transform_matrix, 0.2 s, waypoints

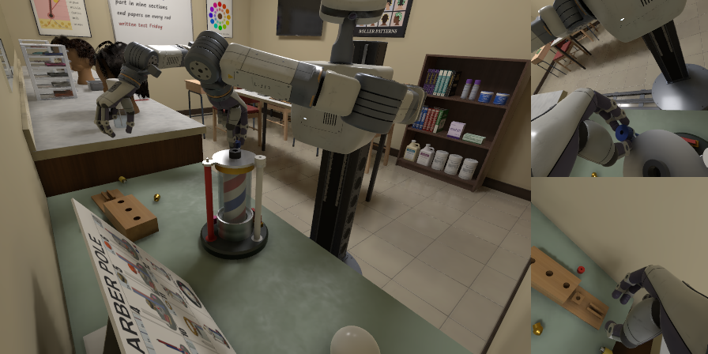R 621 -382 222, 0 0 -100, 100 0 0, 34, tips 15 22 124, 24 71 125, 6 71 125, -10 40 66, -21 39 60. L 480 -37 247, 0 0 -100, 90 43 0, 19, tips 14 -29 124, 25 -63 126, 5 -63 126, -10 -43 55, -22 -42 50. Base. Camera 932 446 470, -69 -58 -44, -66 75 5
right matrix: 0.001 1.000 0.001 0.621 1.000 -0.001 -0.002 -0.382 -0.002 0.001 -1.000 0.222; gripper: 0.034; thumb: 0.015 0.022 0.124; index: 0.024 0.071 0.125; middle: 0.006 0.071 0.125; ring: -0.010 0.040 0.066; little: -0.021 0.039 0.060
left matrix: -0.432 0.902 0.001 0.480 0.902 0.432 0.000 -0.037 0.000 0.000 -1.000 0.247; gripper: 0.019; thumb: 0.014 -0.029 0.124; index: 0.025 -0.063 0.126; middle: 0.005 -0.063 0.126; ring: -0.010 -0.043 0.055; little: -0.022 -0.042 0.050
base: 0.000 0.000 0.000

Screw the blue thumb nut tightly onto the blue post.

right matrix: 0.001 1.000 0.001 0.620 1.000 -0.001 -0.002 -0.381 -0.002 0.001 -1.000 0.222; thumb: 0.014 0.023 0.124
left matrix: -0.805 0.593 0.001 0.481 0.593 0.805 0.000 -0.036 0.000 0.000 -1.000 0.247; gripper: 0.029; thumb: 0.015 -0.024 0.124; index: 0.024 -0.071 0.126; middle: 0.005 -0.069 0.126; ring: -0.010 -0.042 0.057; little: -0.021 -0.041 0.051
